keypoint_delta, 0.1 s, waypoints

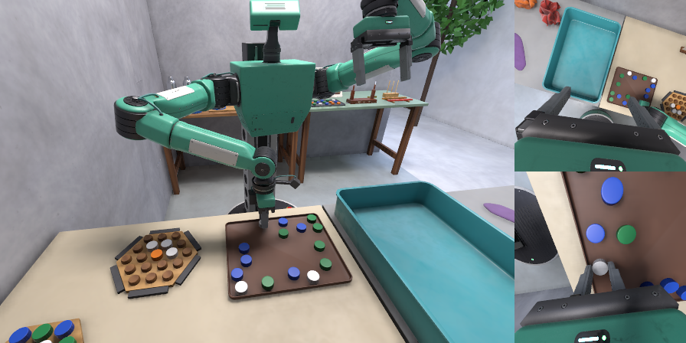R 16 507 576, 0 100 1, 14 1 -99, 30. L 289 83 576, 13 92 -36, -96 3 -27, 110. Base. Camera 1313, 0 50 87, 100 1 0

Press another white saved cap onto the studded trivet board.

R495488498505500471497499529 L500500500 B500500500
